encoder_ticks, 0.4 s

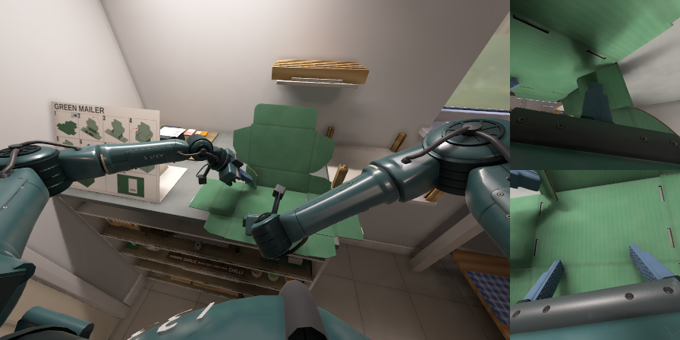R joints 97 3 -120 115 -138 77 -60, 417 39 18, 66 9 -75, 13 -99 0, 104. L joints 80 50 -92 97 -87 41 -27, 543 129 53, 34 -55 -76, 92 38 13, 0. Torso joints 404. Base. Head 12 40. Camera 111 16 463, 76 16 -64, 20 -98 0
3147,2077,679,3351,479,2920,1369,104,2958,2613,996,3152,1054,2519,1737,0,404,0,0,2048,2180,2499

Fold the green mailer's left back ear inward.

3138,2078,672,3342,482,2905,1363,104,2959,2552,1022,3111,1195,2656,1570,0,404,0,0,2048,2180,2499
